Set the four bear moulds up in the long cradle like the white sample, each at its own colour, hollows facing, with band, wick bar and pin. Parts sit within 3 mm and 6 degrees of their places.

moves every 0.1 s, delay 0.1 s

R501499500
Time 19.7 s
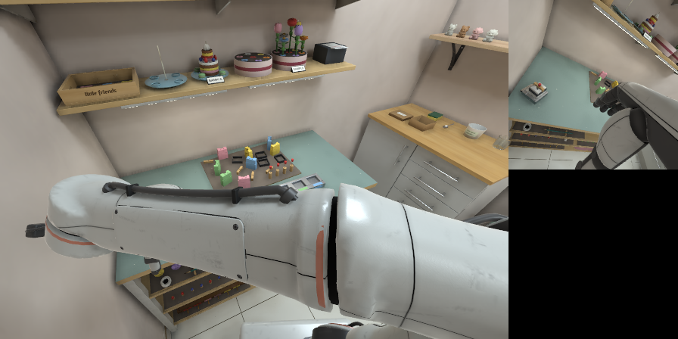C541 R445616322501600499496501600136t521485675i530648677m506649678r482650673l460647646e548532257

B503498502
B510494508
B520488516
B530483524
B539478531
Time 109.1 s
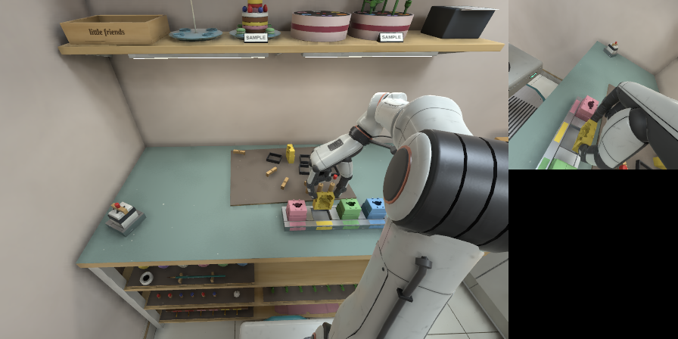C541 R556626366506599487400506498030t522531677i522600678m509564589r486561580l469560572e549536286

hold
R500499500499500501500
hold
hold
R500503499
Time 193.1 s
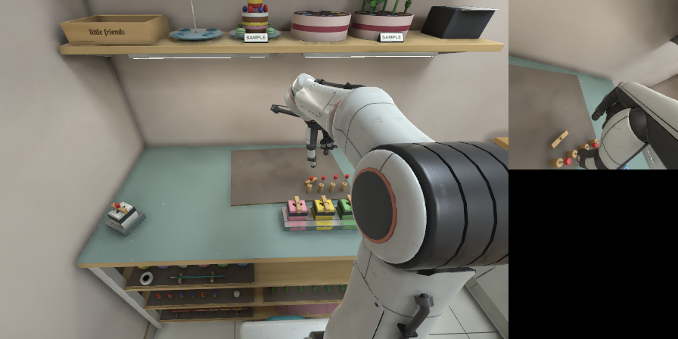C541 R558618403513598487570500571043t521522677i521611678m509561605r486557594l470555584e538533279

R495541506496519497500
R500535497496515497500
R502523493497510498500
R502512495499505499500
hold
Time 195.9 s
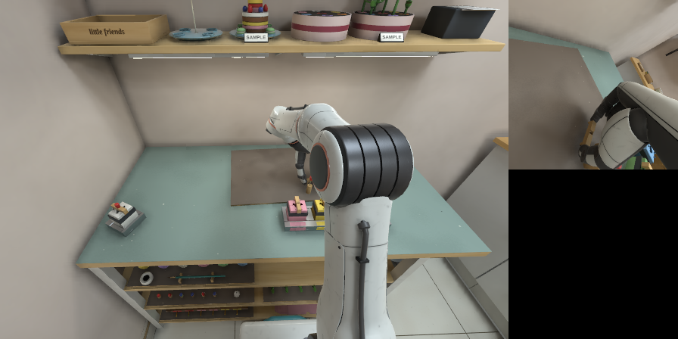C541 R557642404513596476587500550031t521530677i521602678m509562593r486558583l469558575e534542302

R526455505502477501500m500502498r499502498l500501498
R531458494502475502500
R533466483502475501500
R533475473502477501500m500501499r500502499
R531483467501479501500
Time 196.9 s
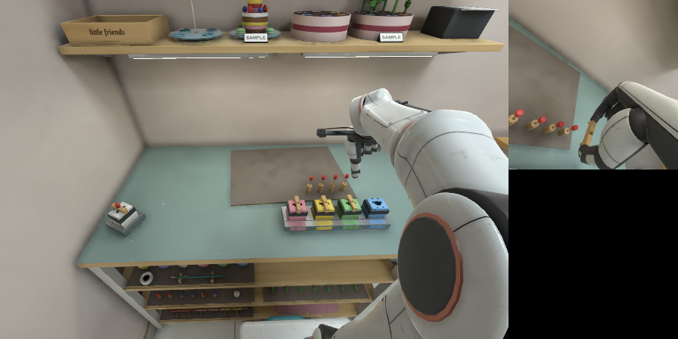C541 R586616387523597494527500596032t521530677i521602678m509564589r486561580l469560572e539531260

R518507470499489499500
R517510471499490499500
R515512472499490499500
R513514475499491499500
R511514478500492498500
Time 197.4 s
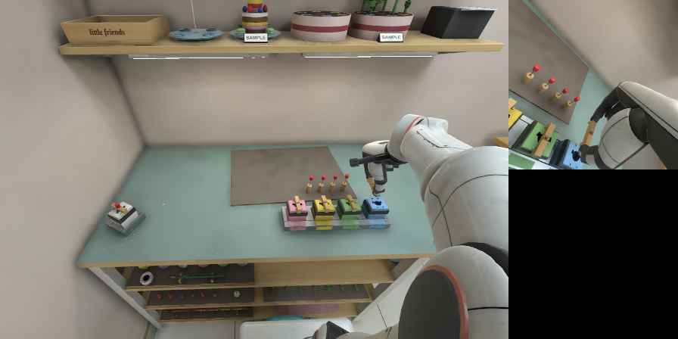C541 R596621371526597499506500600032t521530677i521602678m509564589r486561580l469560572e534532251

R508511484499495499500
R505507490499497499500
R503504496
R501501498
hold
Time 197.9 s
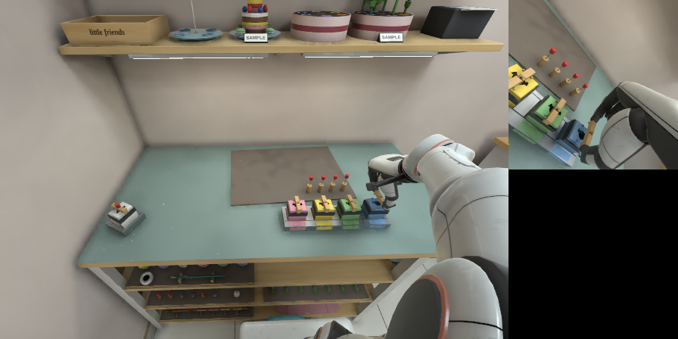C541 R600626364528596501497499600032t521530677i521602678m509564589r486561580l469560572e531532249

hold
hold
hold
hold
R499500501
hold
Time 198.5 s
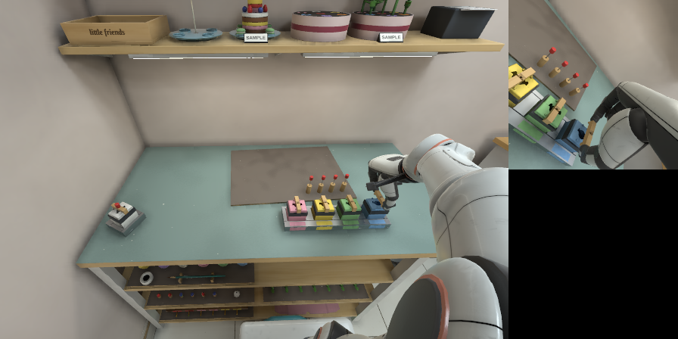C541 R600626364528596501497500600032t521530677i521602678m509564589r486561580l469560572e531532249

R500500500
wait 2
R501503499500499501500
R501507498500499503500
R501509499
R500509499
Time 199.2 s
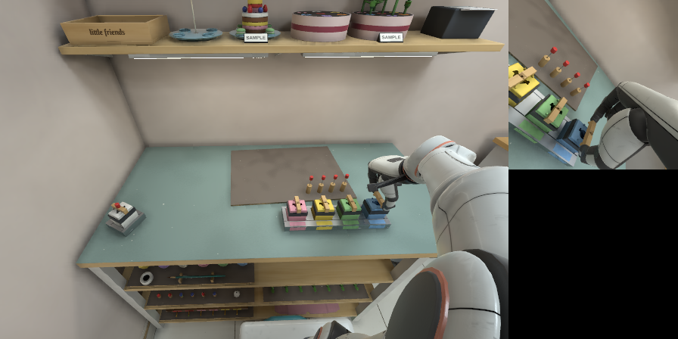C541 R600627364526597501496500600032t521530677i521602678m509564589r486561580l469560572e532532251

R500507499
R500504500
hold
hold
hold
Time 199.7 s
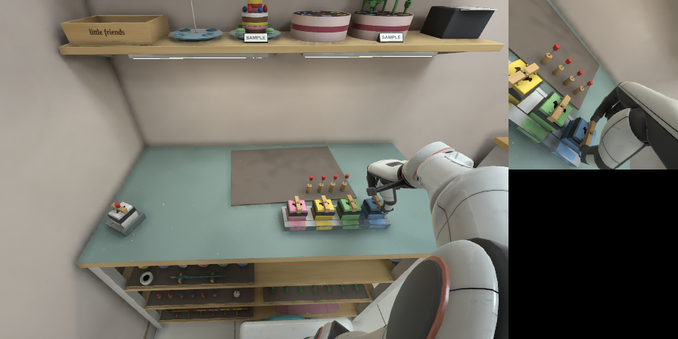C541 R600630364525597501496500600033t521530677i521602678m509564589r486561580l469560572e533532252

Rt501507499i501494499
Rt501500500i500499500
Rt500499500i500501500
Rt500498500i500502500
Rt500498500i500502500
Rt500497500i500503500
Rt500496500i500504500m500498506r500497504l501497503
Rt500498500m500497510r500498504l500498504
Rm500497511r500497510l501497508
Rm500500509l500500505
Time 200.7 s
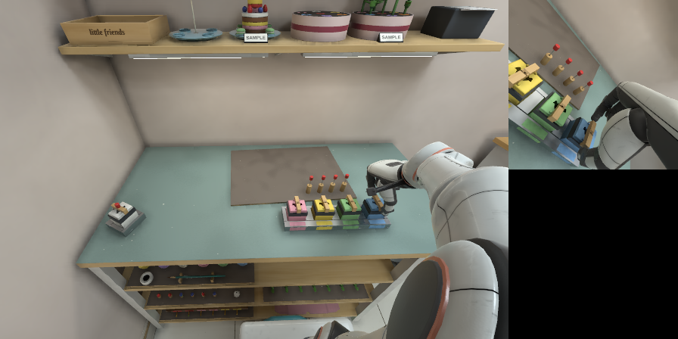C541 R600631364525597501496500600039t521524677i521608678m509562594r486559583l469557575e533532252

R500497499t500499500i500501500m500501506r500500505l501499503
R500493499m500501504r500500503l500500502
R500486500r500500503l501500502
R500481500l500500502
R500480500m500500501r500499502l501500502
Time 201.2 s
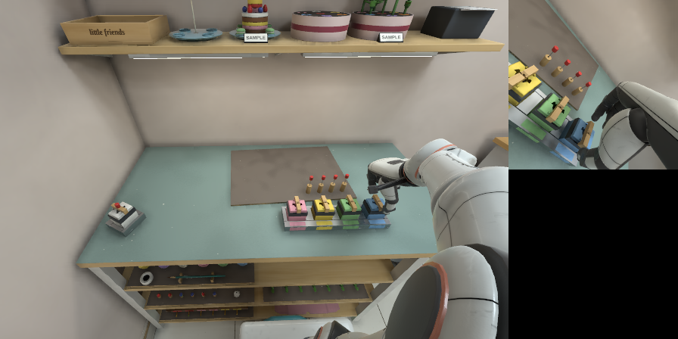C541 R600628364525597501496500600041t521524677i521609678m509562605r486558591l469556581e532532251

R500484500l500500502
R500490500l501500502
Rl501499502
hold
hold
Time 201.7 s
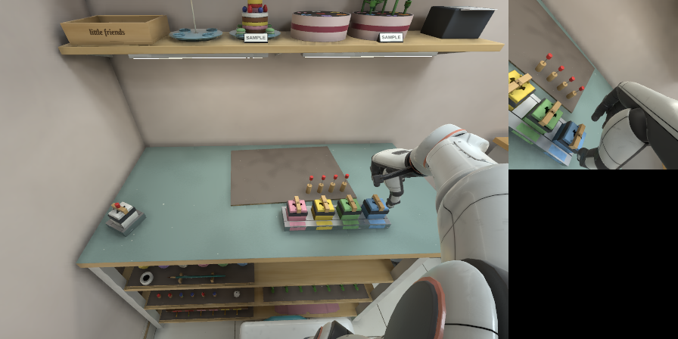C541 R600621364525597501496500600041t521524677i521609678m509562605r486557594l470556585e531532249

Rt500499500i501502500m500500501
Rt500491502i502512502m499501516
Rt500477502i506526502m498513545
Rt500467499i507529500m498553566
R500499500t501472497i508526497m501582554
Rt500482497i507515497m502573526
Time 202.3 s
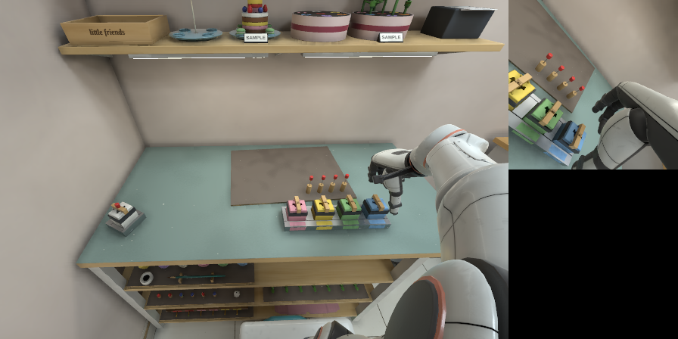C541 R600621364525597501496500600096t521497678i528638680m507591665r486557594l470555585e531532249

Rt500492498m502535503
Rm501513499
Rm500504500
R499500500500501500500t500506501i500495500m500494500
R497500502500503500500t500512501i500489500m500488500
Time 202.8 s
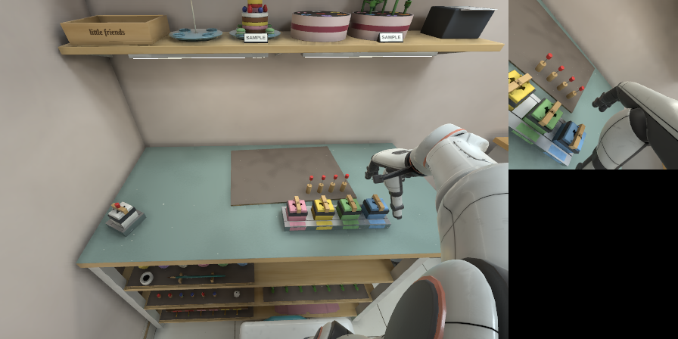C541 R600621364525597501496500600136t521485675i533647678m509649678r486557594l470555585e531532249

R494499504500506501500t500516501i501490500m500488500
R490499506500509502500t500513500m500489500
R488498507501511502500t500513500i501494499m500488500
R487497508501512502500t500514500i500489500m500488500
R486497507501512502500t500514500i500488500m500488500
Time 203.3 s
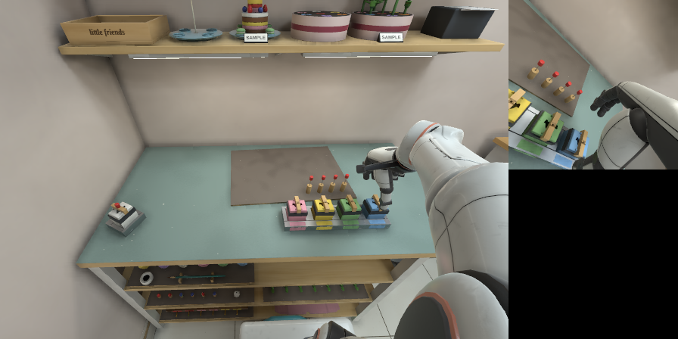C541 R595620366522597498512500599103t521506676i534632678m509628678r486557594l470555585e532532248

R487497508501513502500t500512500i500488500m500488500
R487496508501514502500t500510500i500488500m500488500
R486495508502514502500t500509500i500488500m500488500
R485495509502514502500t500509500i500488500m500488500
R485495509502515502500t500509500i500488500m500488500
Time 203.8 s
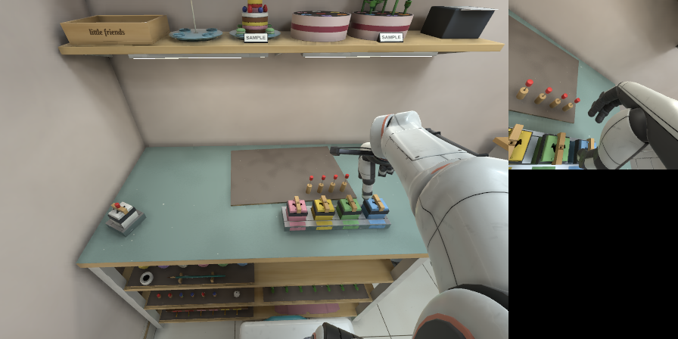C541 R588619370517598494537499593066t521523676i534612678m509609678r486557594l470555585e534532246

R484496510502518502500t500509500i500488500m500488500
R481496511502520502500t500509500i500487500m500488500
R480495512503521502500t500509500i500487500m500488500
R478497513503523503500t500509500i500489500m500495500
R476498514504524503500t500509500i500494500m500496500
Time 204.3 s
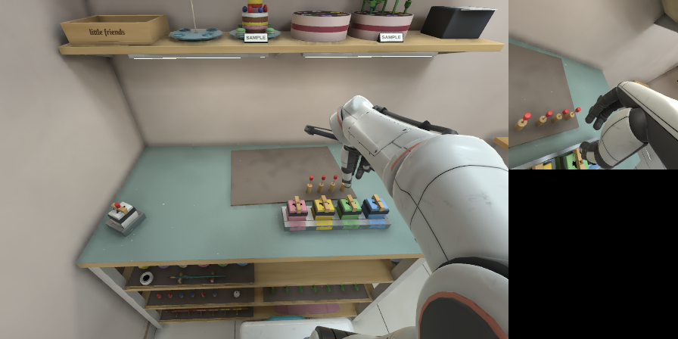C541 R577616376511599494568497573033t521537677i534593678m509591678r486557594l470555585e538532251

R473500516504526502500t500501499i499498499m500498499l500500499
R470502516504527502500t500505499i499496499m500495499r500501497l500501497
R468505517503527502500t500502500i500499500m500499500r500501500l500501500
R469507517503525502500t500503500i500499500l501500500
R468510517503524501500t500499501i500501501r500500502l500499502
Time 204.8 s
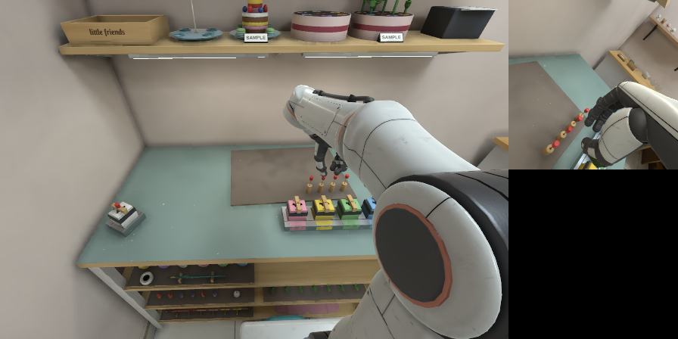C541 R561617385506600498595495530021t521544676i533587678m509587677r486557592l470556584e538532268

R474510514503520501500t500500501i500501500
R481508510502513501500
R490504505500507501500t500501500
R496502501
R500500499500500501500
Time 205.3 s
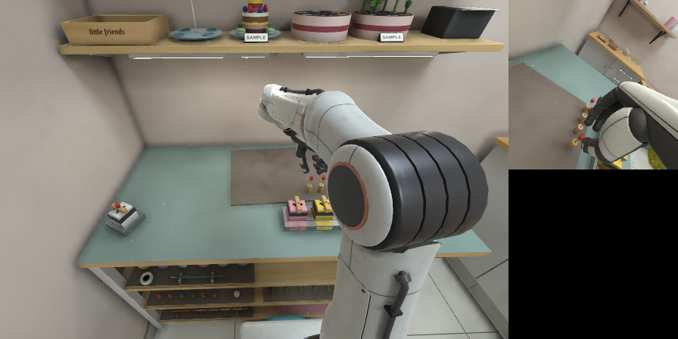C541 R551621391506600500600494503022t521544677i533588678m509588678r486557594l470555585e534535285

hold
R501499499
hold
hold
R501499499
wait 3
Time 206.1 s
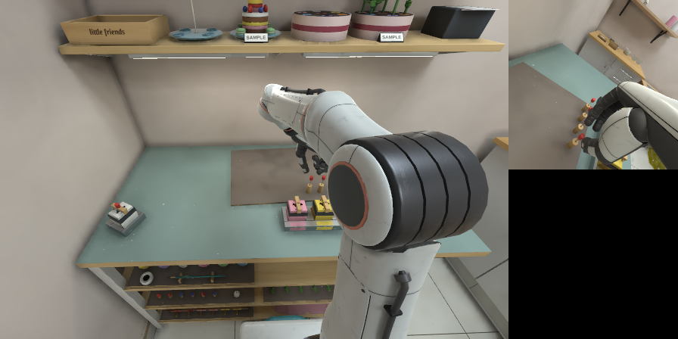C541 R551621390505600500600495504022t521545677i533588678m509588678r486557594l470555585e534535285

R501503500
R500509500
R500515500
R500518499t500503500i500498500m500498500
R501515499t500505500i500496500m500495500
R501510499t500505500i500496500
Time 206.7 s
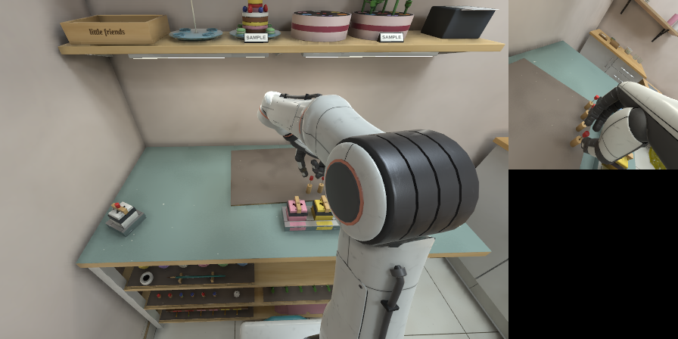C541 R551627391505600500600495504021t522545677i533588678m509587678r486557594l470555585e534535287

R500504499t500505500i500496500m500495500
R500501499t500505500i500496500m500495500
Rt500505500i500496500m500495500
Rt500505500i500495500m500495500
Rt500502500i500495500m500501500
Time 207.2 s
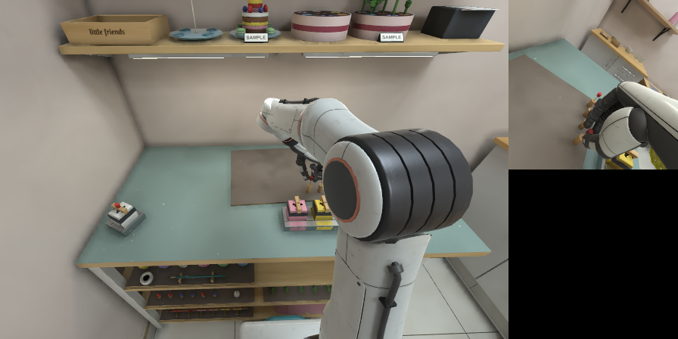C541 R551630391505600500600495504006t522553677i534581678m509580678r486557594l470555585e534536287

Rt499500500i500495500m500501500
Rt500503499i500499500m500498499
Rt500507498i499499499m500494498r500500498l501501498
Rt501508498r500500496l501501496
hold
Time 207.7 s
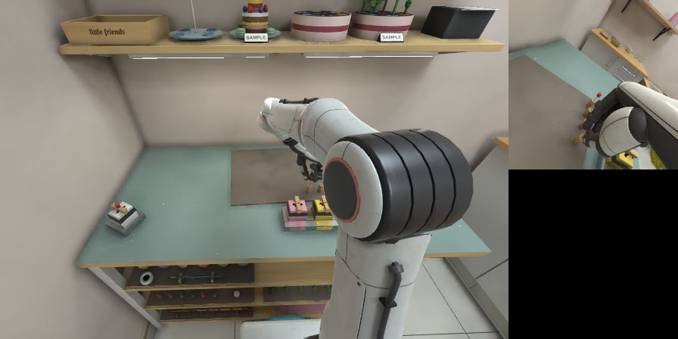C541 R551630391505600500600495504003t521554677i534578678m509579678r486557593l470555585e534536287

Ri500498499r500500496l501500496
R501497499i500497499r500500496l500501497
R501493499r500500496l500501497
R500488499r499501496l500501497
R500483499r499501497l500501497
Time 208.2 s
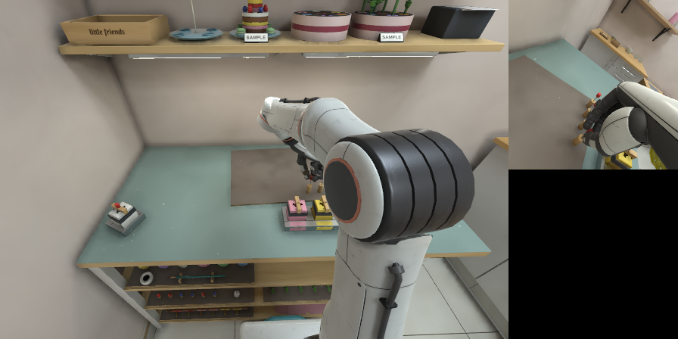C541 R551629391505600500600495504002t522555677i534578678m509578678r486557587l470557579e534536287

R501476500r499501497l500501497
R501471499t499507498r500502498
R500466499r500502498
R500464498i499497499r500502498l501500499
R497465492t500508497r500502498l500501498
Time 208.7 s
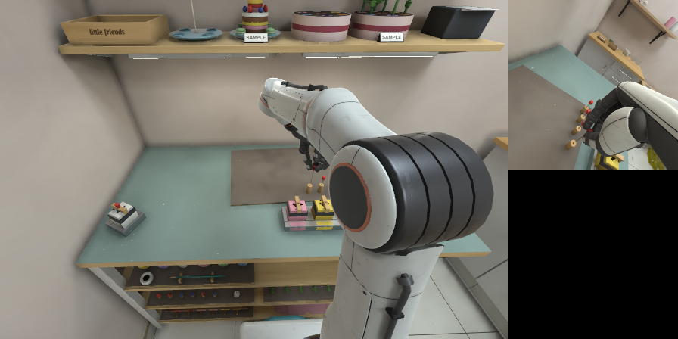C541 R551615391505600500600495504002t522555677i534578678m509578678r486559583l469558575e534535284

R491469482r500501498
R482477467501500500500r500501498
R475488453502500500500t499508498
R472503448
R472514450
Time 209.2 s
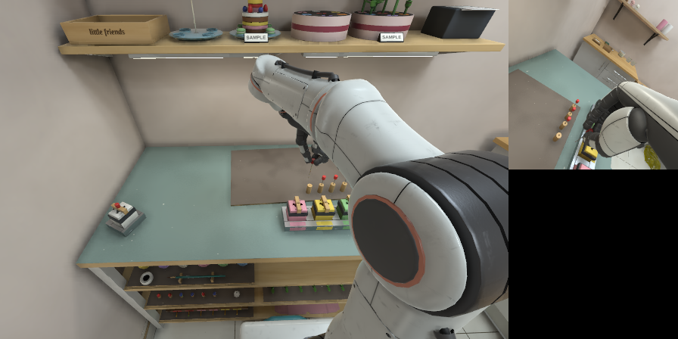C541 R543601378505600502600495504002t522555677i534578678m509578678r486561580l469559573e536532270

R479516463
R487510476
R494505488
hold
hold
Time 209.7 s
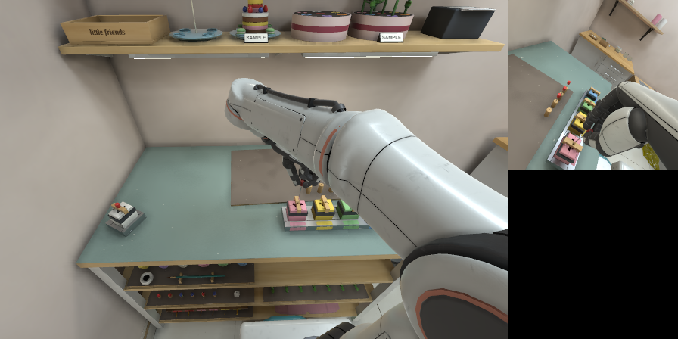C541 R534606360506600503600494504002t522555677i534578678m509578678r486561580l469559573e540531259

hold
R501501500
R502503500499500500500
R502505500498500500500
R502504500
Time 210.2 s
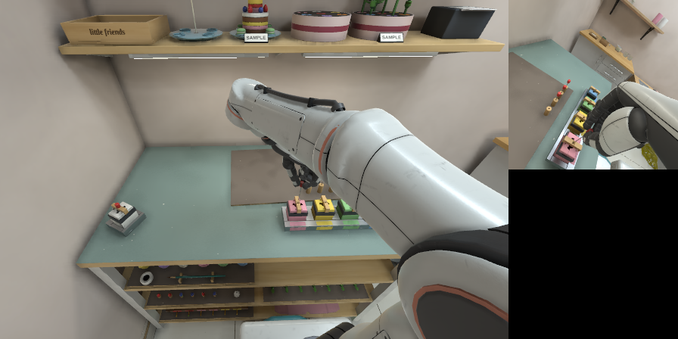C541 R534607360506600501600494504002t522555677i534578678m509578678r486561580l469559573e539531259

R501503500
R500502500
R500502500
R501502500
R501502499
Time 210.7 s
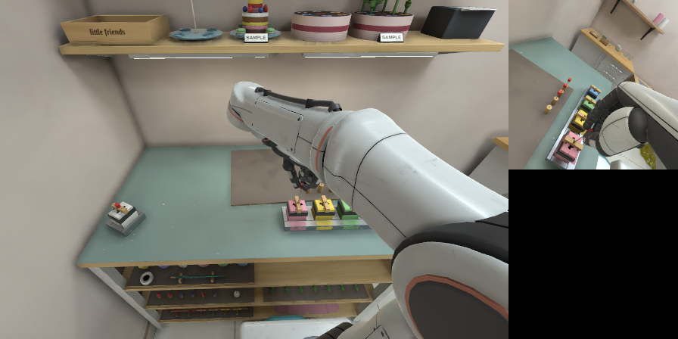C541 R534609361506600500600494504002t522555677i534578678m509578678r486561580l469559573e539531260

R501502499
R500502500
R500502500
R500502499
R501503499
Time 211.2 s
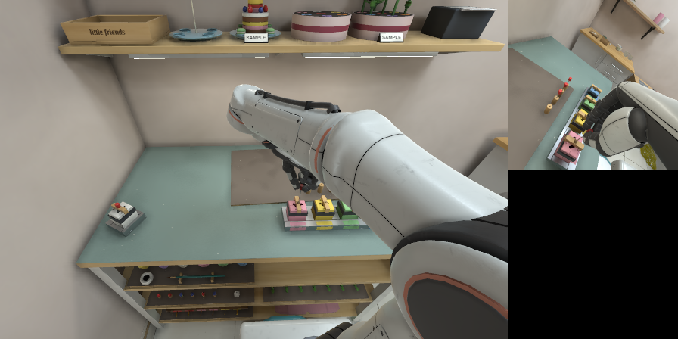C541 R534610361506600500600494504002t522555677i534578678m509578678r486561580l469559573e539531260

R501503500
R501504500
R500505500
R500505499
R501505499
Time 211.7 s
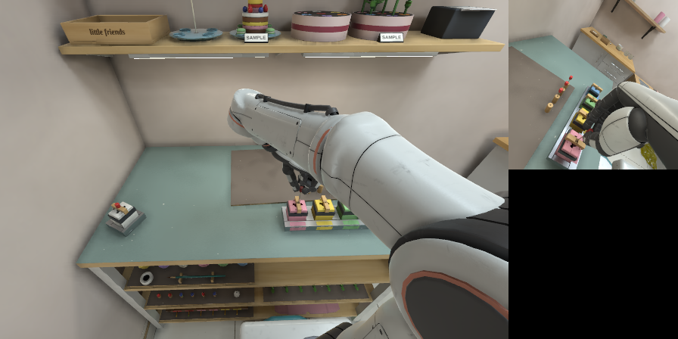C541 R534613361505600500600495504002t522555677i534578678m509578678r486561580l469559573e539531261

R501505500
R501505500
R501504499
R500504499
R500505500
